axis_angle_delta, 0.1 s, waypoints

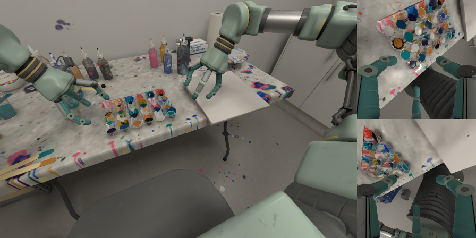R 474 -270 135, 0 47 -88, -95 -28 -14, 92, tips 0 -55 147, 46 27 147, -46 27 147. L 543 83 126, 0 -48 -88, 0 -88 48, 92, tips 0 55 147, 47 -27 147, -47 -27 147. Camera 100 -33 438, 64 -28 -72, -40 -92 0

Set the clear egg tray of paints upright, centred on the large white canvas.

right position: 4.3 2.9 -1.5; rotation: 0.26 -0.53 0.81 38.2; gripper: 9.2; thumb: 0.0 0.0 0.0; index: 0.1 0.1 0.0; middle: -0.1 0.1 0.0
left position: 0.2 1.1 -1.8; rotation: -1.00 0.03 0.00 10.3; gripper: 9.3; thumb: 0.0 0.0 0.0; index: 0.0 0.0 0.0; middle: 0.0 0.0 0.0
